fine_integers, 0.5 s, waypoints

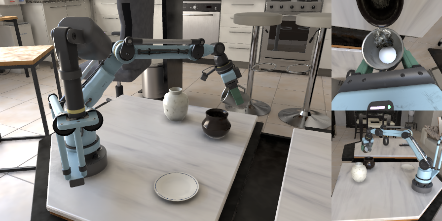R 609 -10 172, 40 -17 -90, 40 92 0, 70. Camera 1 -884 578, 30 86 -41, 94 -34 -2
60869,-1006,17232,5440,26396,-1268,7039

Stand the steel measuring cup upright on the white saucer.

48515,-9119,16890,-1072,30037,-5,6051
